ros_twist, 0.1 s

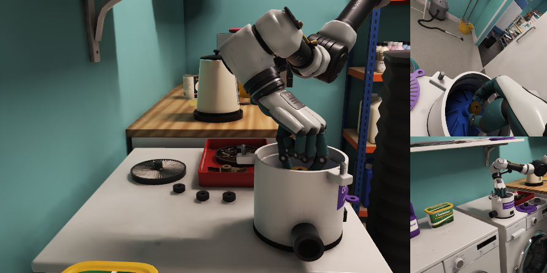R 534 -328 121, 0 0 -100, 29 96 0, 23, tips 15 26 125, 24 64 126, 6 63 126, -10 40 66, -21 39 60. Base. Camera 1133 -267 354, -89 -35 -28, -36 93 -3

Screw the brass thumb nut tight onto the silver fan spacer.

twist: {linear: {x: 0.000, y: 0.000, z: 0.000}, angular: {x: 0.00, y: 0.00, z: 0.00}}
gripper: {position: 0.007}
thumb: {thumb_x: -0.001, thumb_y: 0.057, thumb_z: -0.009}
index: {index_x: -0.010, index_y: -0.021, index_z: -0.002}
middle: {middle_x: 0.000, middle_y: -0.017, middle_z: 0.003}
ring: {ring_x: 0.000, ring_y: 0.000, ring_z: 0.000}
little: {little_x: 0.000, little_y: 0.000, little_z: 0.000}
cmd_vel: {linear: {x: 0.000, y: 0.000}, angular: {z: 0.00}}
